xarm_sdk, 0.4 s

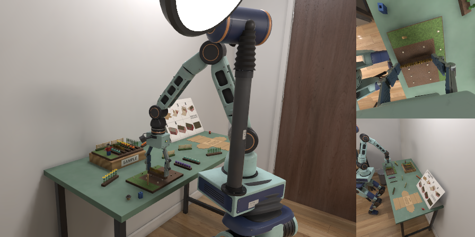R 315 240 56, 0 0 -100, 92 39 1, 99. Base. Camera -677 740 554, 83 -51 -22, -51 -86 3
arm.set_servo_cartesian([315.1, 240.0, 55.9, 179.7, 0.0, 113.2])
arm.set_gripper_position(607)
base.move(0.0, 0.0, 0.0)

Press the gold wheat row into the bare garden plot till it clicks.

arm.set_servo_cartesian([315.7, 241.7, 46.2, 179.7, 0.0, 113.2])
arm.set_gripper_position(547)
